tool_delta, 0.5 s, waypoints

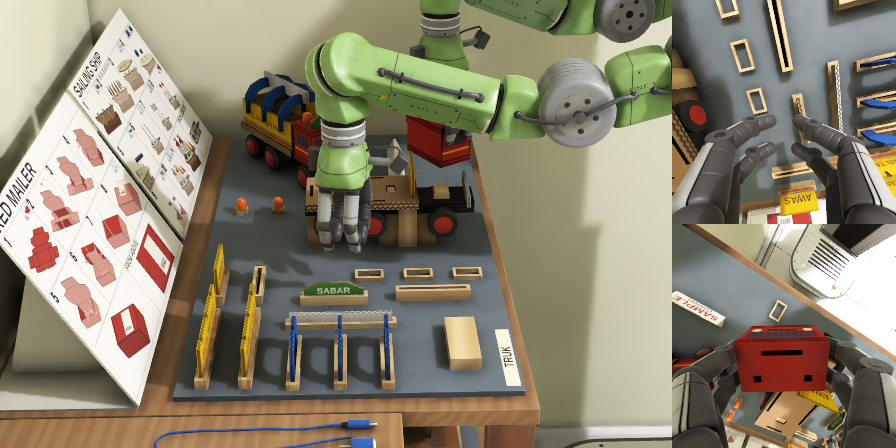R 145 672 1649, 0 100 1, 53 0 -85, 85, tips 18 -52 147, 18 49 147, -18 49 147, -18 -52 147. L -7 738 1392, 0 100 -1, -25 -1 -97, 17, tips 18 17 147, 18 -16 146, -18 -17 146, -18 17 147. Base. Camera 833, -1 46 89, 100 3 0

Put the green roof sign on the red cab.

R464552487499500542485t500510500i500480499m500480499r500524499 L489534549500501472500t500500500i500500500m500500500r500500500 B500500500
